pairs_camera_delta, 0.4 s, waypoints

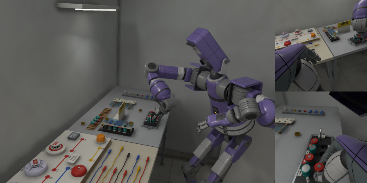R 115 181 1573, -55 72 43, 38 -24 89, 8, tips 16 31 124, 15 64 125, 7 45 63, -10 43 56. L 350 183 1061, 6 71 70, 97 13 -22, 96, tips 15 12 123, 21 -106 124, 4 -106 125, -13 -107 122. Base. Camera 1582, 5 -94 -35

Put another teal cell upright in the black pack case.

R: position x=+1 y=+8 z=-2 rotation rx=+6.4 ry=+0.1 rz=+0.7 grip=-8 thumb thumb_x=-1 thumb_y=+7 thumb_z=-2 index index_x=+1 index_y=-8 index_z=-2 middle middle_x=+0 middle_y=-1 middle_z=+1 ring ring_x=+0 ring_y=+0 ring_z=+0 | L: position x=+0 y=+0 z=+0 rotation rx=-0.5 ry=-0.8 rz=-0.2 | base forward=+0 left=+0 turn_left=+0.0
